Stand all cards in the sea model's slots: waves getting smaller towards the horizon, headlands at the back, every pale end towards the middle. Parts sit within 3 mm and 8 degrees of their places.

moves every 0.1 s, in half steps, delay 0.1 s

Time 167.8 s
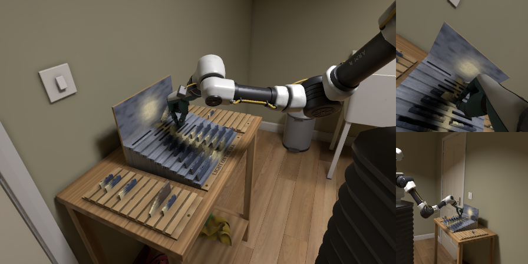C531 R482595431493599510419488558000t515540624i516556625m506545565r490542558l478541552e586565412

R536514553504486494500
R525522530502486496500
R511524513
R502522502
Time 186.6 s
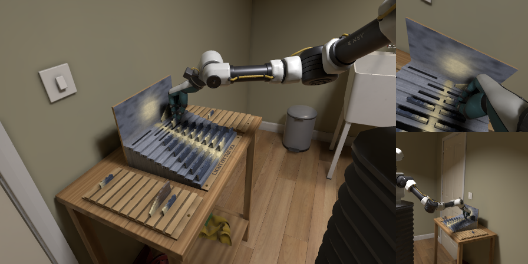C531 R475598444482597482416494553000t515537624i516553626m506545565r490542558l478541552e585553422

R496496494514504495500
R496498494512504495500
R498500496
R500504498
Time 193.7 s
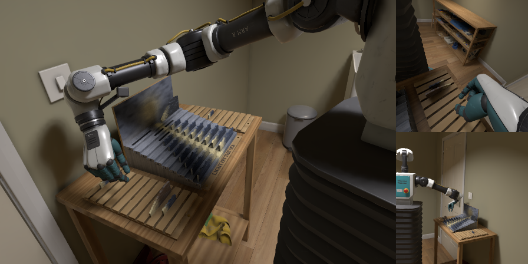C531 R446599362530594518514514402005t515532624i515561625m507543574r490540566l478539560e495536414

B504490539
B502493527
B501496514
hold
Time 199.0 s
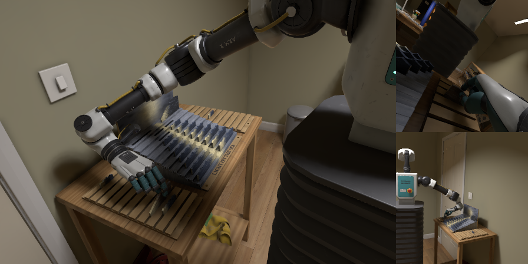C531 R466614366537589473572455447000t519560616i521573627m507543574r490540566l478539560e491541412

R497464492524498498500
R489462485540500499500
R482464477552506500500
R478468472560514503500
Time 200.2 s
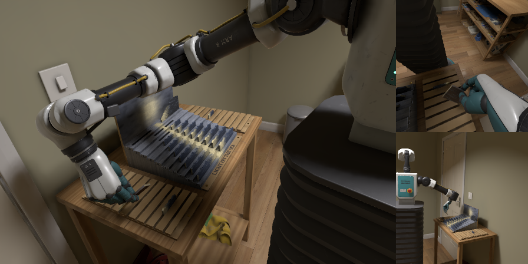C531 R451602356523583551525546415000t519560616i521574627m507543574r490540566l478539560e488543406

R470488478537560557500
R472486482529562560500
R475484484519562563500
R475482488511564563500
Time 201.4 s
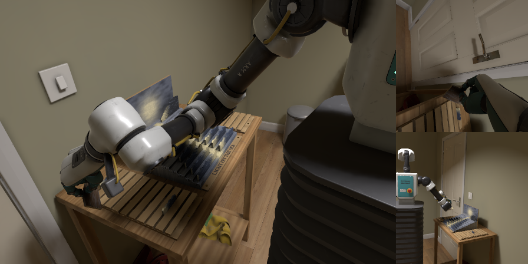C531 R436593350493591541401499484000t519560616i521574627m507543574r490540566l478539560e508569398

R490480497470552555500
R494484496475542544500
R496490496482530532500
R498492498491514517500
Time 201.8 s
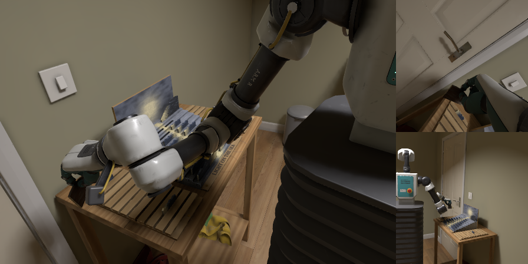C531 R434590349472592528408466522000t519560616i521574627m507543574r490540566l478539560e518578390

hold
hold
hold
R502498498 B499500499
B494498492
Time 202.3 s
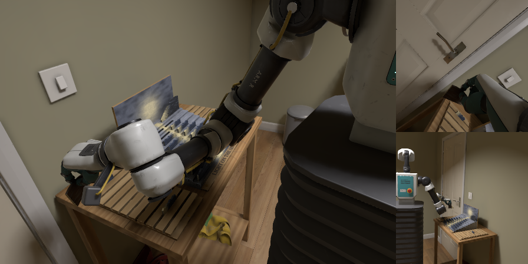C531 R433590350470592527410464524000t519560616i521574627m507543574r490540566l478539560e519578390

B484494480
B473490465
B463487454
B458485448
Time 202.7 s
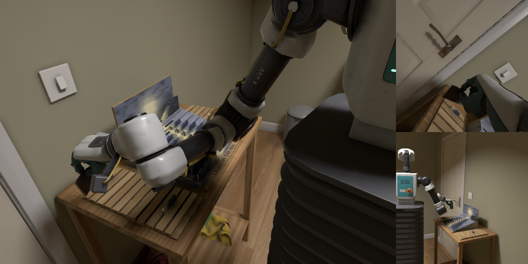C531 R437590366473591530412464530000t519560616i521574627m507543574r490540566l478539560e528578406

B457485447
B461486450
B467488458
R497498488502502500500 B477492470
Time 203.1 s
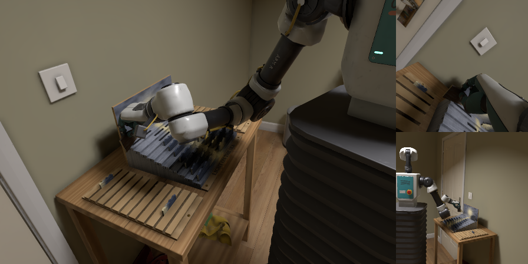C531 R453590406477592533417464543000t519560616i521574627m507543574r490540566l478539560e546579427

B489496485
hold
hold
hold
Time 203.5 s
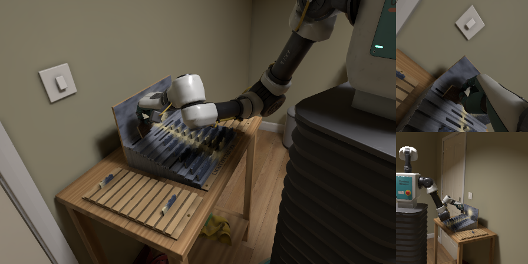C531 R457590414479591534419464546000t519560616i521574627m507543574r490540566l478539560e550579429

hold
hold
hold
hold
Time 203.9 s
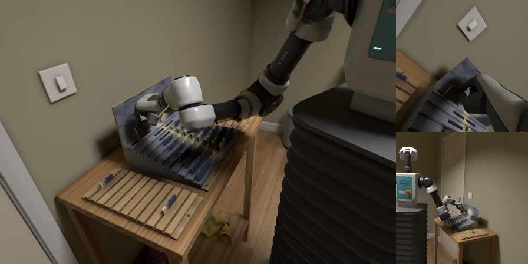C531 R457590414479591535419464546000t519560616i521574627m507543574r490540566l478539560e550579430

hold
hold
R486500499497502514500
R474506504496504526500
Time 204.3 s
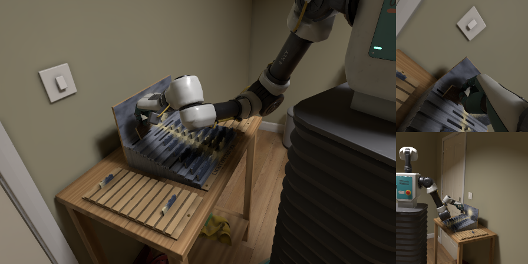C531 R457590414478591535419463546000t519560616i521574627m507543574r490540566l478539560e550579430

R478518506496504524500
R490526501497504514500
R500520498
hold
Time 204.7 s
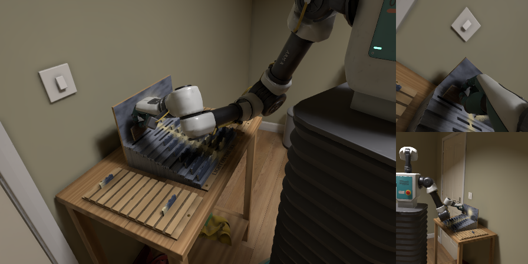C531 R453594415467588533426454550000t519560616i521574627m507543574r490540566l478539560e553580430

hold
R500498498
hold
R496496496502502498500
R490494495505506492500
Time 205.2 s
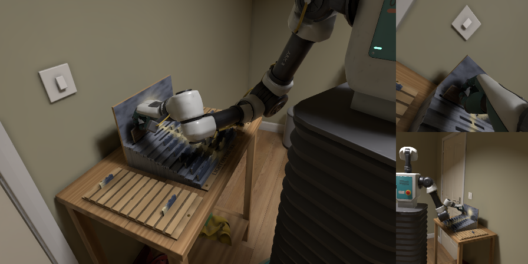C531 R453595415467588533427454550000t519560616i521574627m507543574r490540566l478539560e553580429

R488494495507508489500
R492498497
R498502498
R502504500
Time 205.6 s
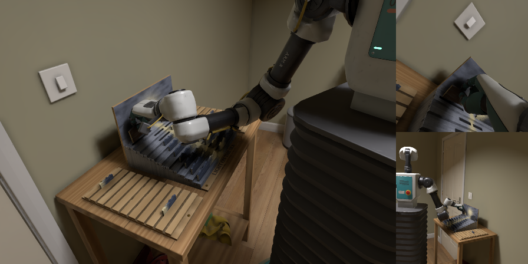C531 R451594415473589537426456551000t519560616i521574627m507543574r490540566l478539560e549581425

R504504500
R502508498
R500510496
R500510496
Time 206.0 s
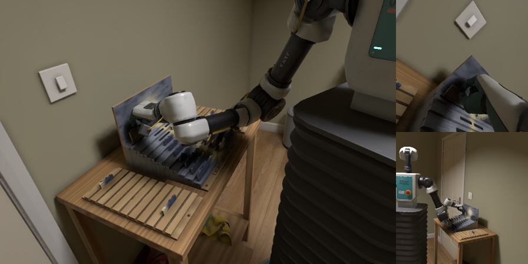C531 R451596415473589537426456551000t519560616i521574627m507543574r490540566l478539560e550581424

R500506494
R497502492498500502500
R497500492494500504500
R500502498490500505500
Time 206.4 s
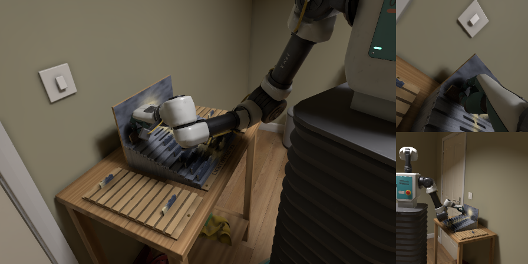C531 R450598414472589536427456551000t519560616i521574627m507543574r490540566l478539560e550582423

R504504502487500507500
R504504506485500507500
R504502504486500505500
hold
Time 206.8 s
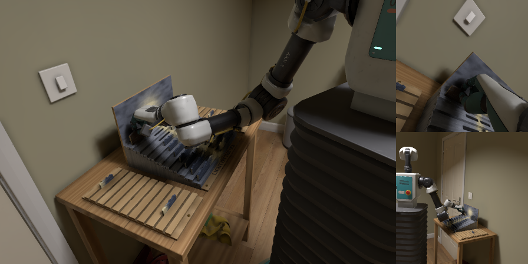C531 R451599414468590528429457556000t519560616i521574627m507543574r490540566l478539560e552580429

hold
hold
hold
Rt498491505i499502500
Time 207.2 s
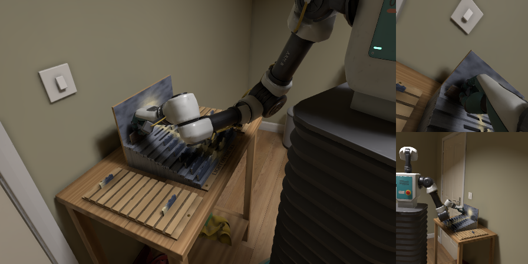C531 R451599414468591526429458556000t519560616i522574627m507543574r490540566l478539560e552580429

hold
Rt498491504
Rt499493503i500502500
Rt499497501
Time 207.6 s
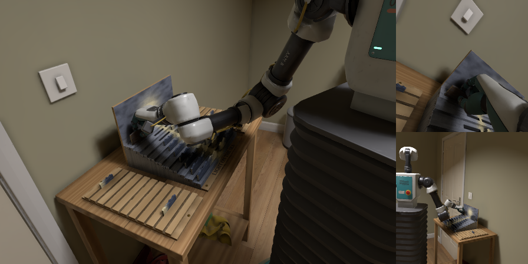C531 R451599414468591526429458556000t517550621i521576627m507543574r490540566l478539560e552580429

Rt500499500i501502500
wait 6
R500498500
hold
hold
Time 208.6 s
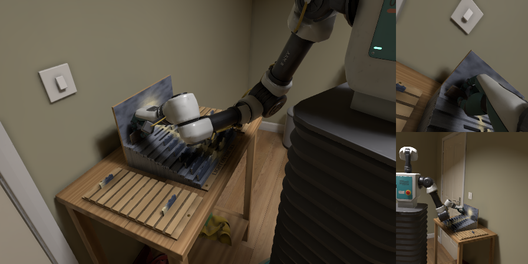C531 R451599415468591526429458556000t517549621i522578627m507543574r490540566l478539560e552580429

hold
R502486498
R502474498
R500460498
R500456498
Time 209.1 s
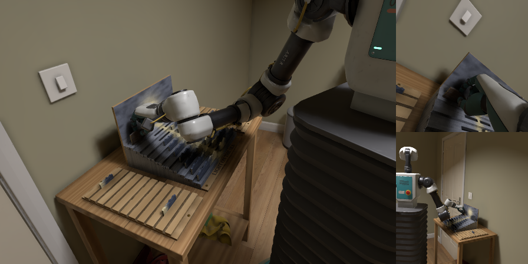C531 R451595415468591526429458556000t517549621i522578627m507543574r490540566l478539560e550579431

R500456498
R502462498
R500474498
hold
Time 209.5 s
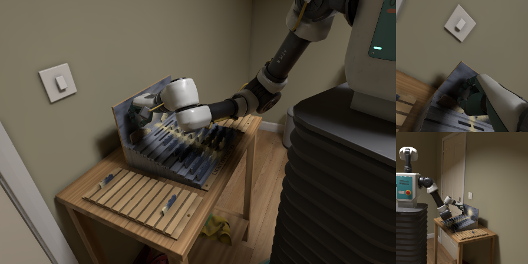C531 R451588415468591526429458556000t517549621i522578627m507543574r490540566l478539560e548577432

hold
hold
R503500488505490494500t498483504i493490499
R506504477509476483500
R509510465514458471500t499486503i496488499
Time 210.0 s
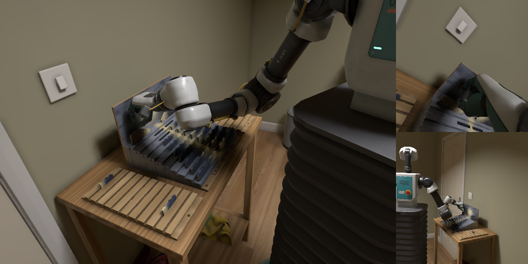C531 R451589413470592527423460550004t515538624i516570626m507543574r490540566l478539560e548577432

R512514455517446461500t500498500i499497499
R514516447521434456500t501510496i501491497m500500498r500500498l501501498
R515518443521430456500t500502499i500497499m499500500r501500500l501500500
R515518443519426458500t501508498i501489498m500500499r500500499l500500499
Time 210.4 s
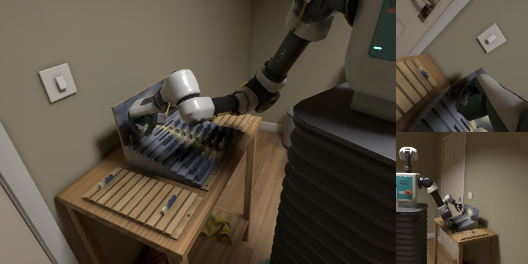C531 R454593404485594530402481510000t515540622i516562624m506543573r490540565l479539559e547577433

R517520440517422459500t502516494i503481494m500500497r500500497l500500498
R519520442515420461500t504528486i506471486l501500497
R521520442511420463500t499489503i499506503m500500502r500500502l500500501
R524518444509420467500i499508503m500500502r500500502l500500502
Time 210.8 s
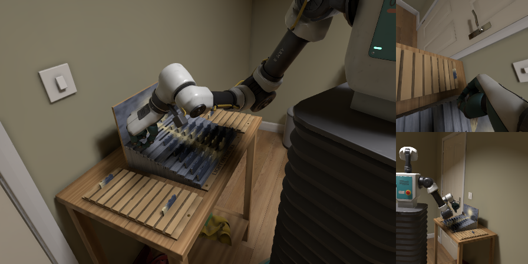C531 R458597394492594534407506464000t516545621i517554623m506543570r490540563l479539557e544576432

R524518444505418467500t499488503m500500502r500500502l500500502
R524518446504418472500i499504501m500500501r500500501l500500501
R524520448500416472500
R526520450496416474500
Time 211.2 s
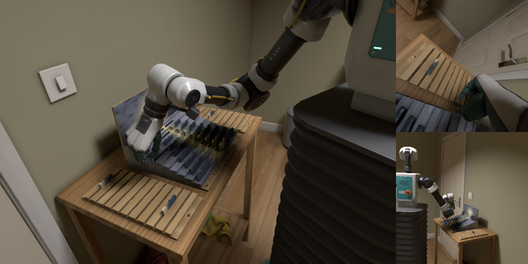C531 R463601383493594534449525418005t515533624i515562626m506543574r490540566l478539559e538574431

R526518450490414477500
R528516454486414481500
R528516456483414485500
R527516460479416490500
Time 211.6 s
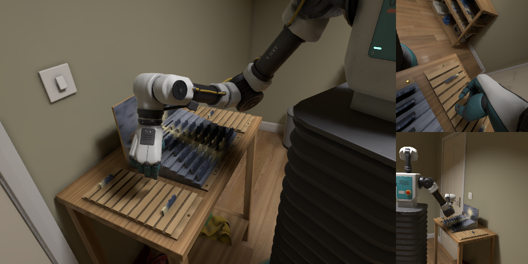C531 R468605373489597521507522403005t515532624i515562626m507543574r490540566l478539559e532573428

R527516462473418492500
R527516464467418495500
R525514466464418499500
R524516470462422503500
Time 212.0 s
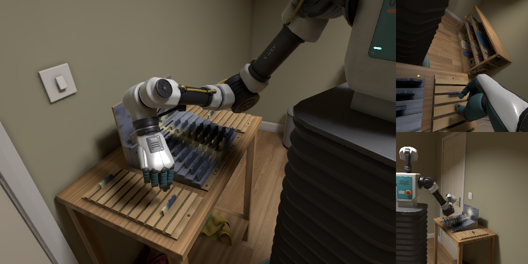C531 R473609365488599494559502419005t515532624i515562626m507543574r490540566l478539559e529572424

R518516476460430507500
R513520487466446507500
R505522494476462506500
R504526498486480503500
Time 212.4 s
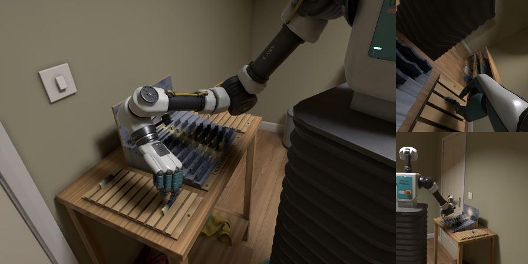C531 R475613361491594468585490448005t515532624i515562626m507543574r490540566l478539559e527573421

R504526498
R502516500
R502504500502500502500
hold
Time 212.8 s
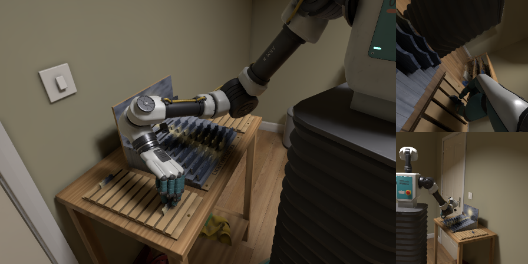C531 R475617361492593465587490451005t515532624i515562626m507543574r490540566l478539559e527574419

hold
R502498498t500505500i501495500
hold
Rt500505500i500495500
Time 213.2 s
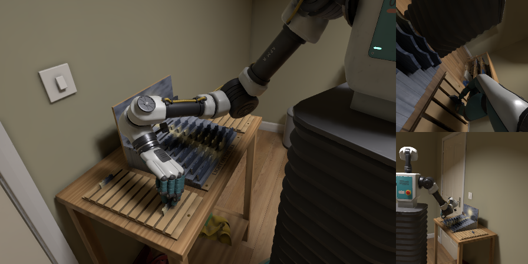C531 R475617361491594466587490451000t515536624i516558626m506543574r490540566l478539559e528574419

Rt500505500i500495500
Rt500504500i500495500
Rt500505500i501495500
Rt500504499i501494498
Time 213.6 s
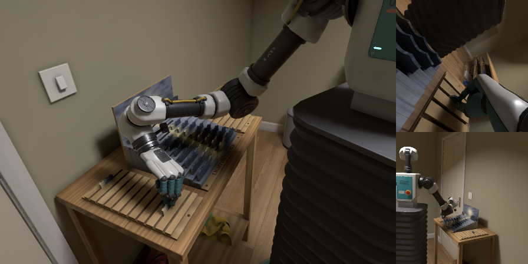C531 R475617361491594466587490451000t515539625i516555627m506543574r490540566l478539559e528574419

Rt501507497i502491496m500500497r500500497l501501498
R502494500
R502480500t501510497i501490497m500500497r500500497l501500497
R502464500502502500500m500500497r500500497l500500498
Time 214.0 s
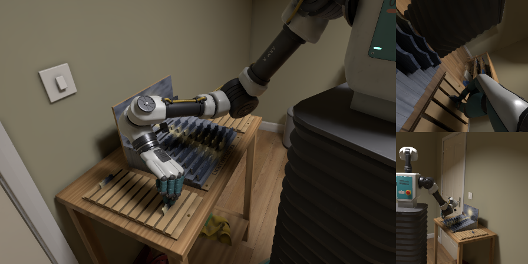C531 R475616361492594466587490451000t515539624i516554626m507543571r490540563l479540557e527573420

R500460502516516497500m500500497l500500498
R499466508534532493500m500500497r500500497l500500498
R498470520548548492500
R497470532556558493500m500500497r500501498l500501498
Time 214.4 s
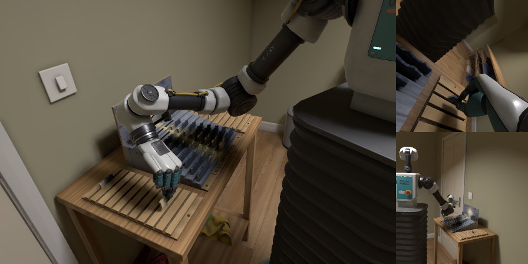C531 R475609364490599486576498435000t515539625i516554626m507543567r490540560l479539555e527573420

R496470545554568498500
R494470551552574502500
R492472555547580506500m500501499r499501499l500501499
R490474555541582511500
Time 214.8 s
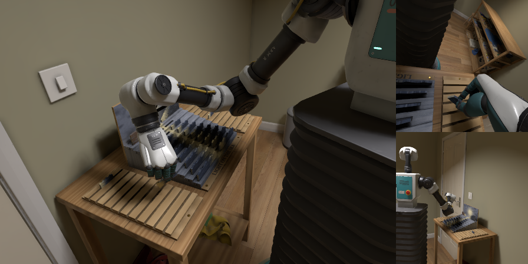C531 R474605373492598520544522413000t515539625i516554626m507543565r490541559l478541553e528573422

R491476557535582515500
R489478557532580518500
R489480557528578522500
R489482557524578524500
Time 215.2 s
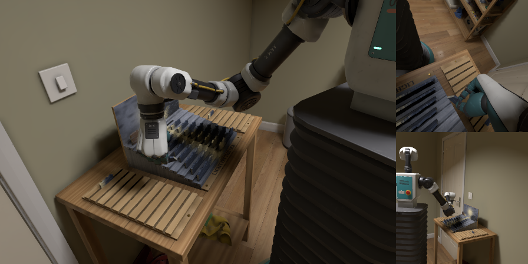C531 R471600387502589546483546413000t515539625i516554626m507544565r490542558l478541553e532572428

R489482561522580528500
R487484563521580530500
R487484561519578533500
R489486561517576533500
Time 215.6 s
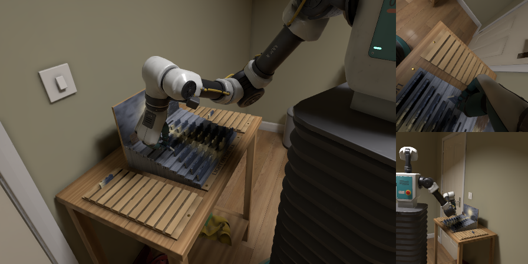C531 R469597400513583554433547442000t515539625i516554626m507544565r490542558l478541553e536571434

R489486561515574535500
R489488561513572537500
R489488561511572539500
R491490559509570541500
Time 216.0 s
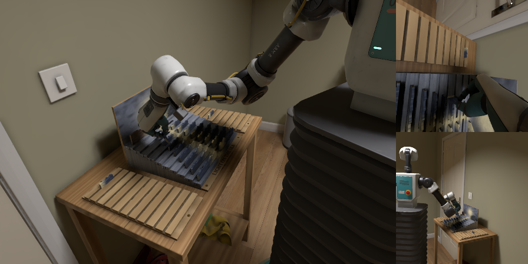C531 R467595412519583552405530487000t515539625i516554626m507544565r490542558l478541553e539571437

R492490553507568542500
R494492549506566544500
R497492538502562546500
R500494530500556544500
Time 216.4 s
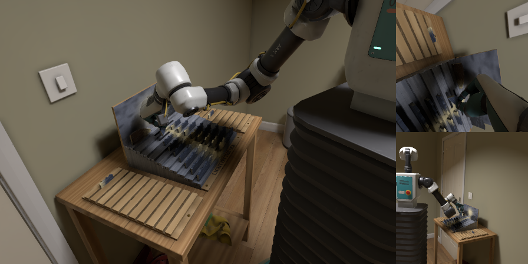C531 R465594421518586547404505526000t515539625i516554626m507544565r490542558l478541553e541571438

R501508516498538530500
R500520506499518514500
R500518498
hold
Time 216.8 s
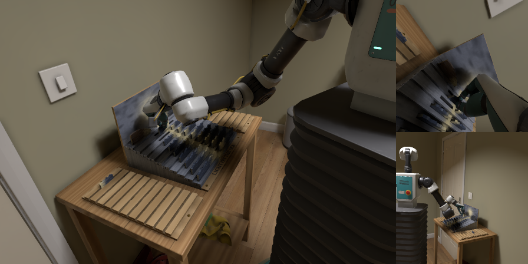C531 R465597424512590543413489547000t515539625i516554626m507544565r490542558l478541553e545574436

R500498496500500500500
Rt502510497r500501499
R502498498
R500504496504502498500
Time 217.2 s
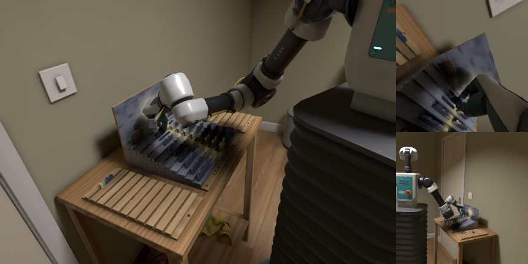C531 R465597424512590543413489548000t515539625i516554626m507544565r490542557l478541553e545574436

R498516494511502493500
R497522492515502491500
R500520494
R502514496
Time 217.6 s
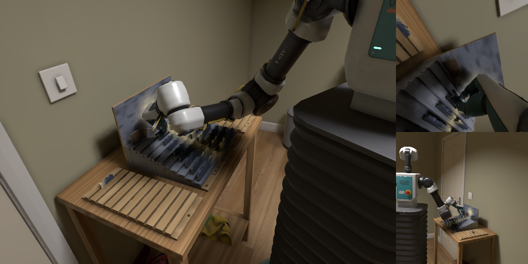C531 R465601424517586549413489548000t515539625i516554626m507544565r490542557l478541553e545578428

R502510498
R500508496
R497502492
R497498492494502504500
